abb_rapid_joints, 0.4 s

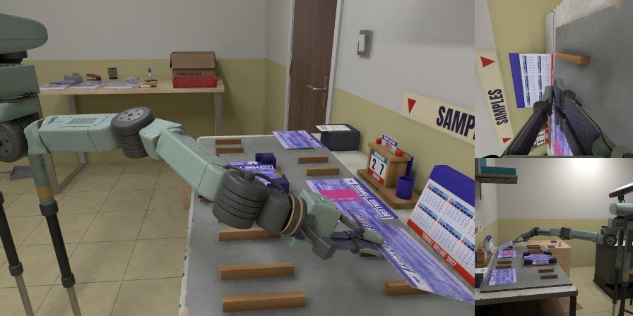R joints -6 98 105 47 141 63 6, 1092 -100 945, 84 38 -39, -36 -16 -92, 2. Torso joints 608. Base. Camera 1008 -608 1275, -27 89 -36, 96 29 0
MoveAbsJ [-6.4,97.7,104.7,46.9,140.9,63.4,6.1], vmax, fine, tool0;
g_MoveTo 1.6;
Set_torso [607.7];
Set_base [0.0,0.0,0.0];

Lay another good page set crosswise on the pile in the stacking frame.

MoveAbsJ [-18.8,104.4,101.4,67.0,138.3,69.8,4.4], vmax, fine, tool0;
g_MoveTo 0.0;
